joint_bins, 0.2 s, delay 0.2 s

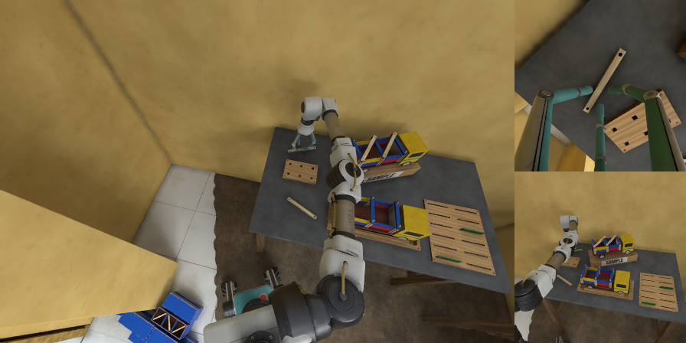R joints 85 36 -70 27 -107 89 -4, 729 -431 838, 0 0 -100, -100 10 0, 34, tips 0 -24 199, 20 12 199, -20 12 199. Torso joints 303. Base. Camera 107 -27 1811, 48 -12 -87, -26 -97 0

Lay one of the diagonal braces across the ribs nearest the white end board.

126 127 128 125 128 125 126 49 128 128 128 128 128 128 128 128 128 128 128 128 128
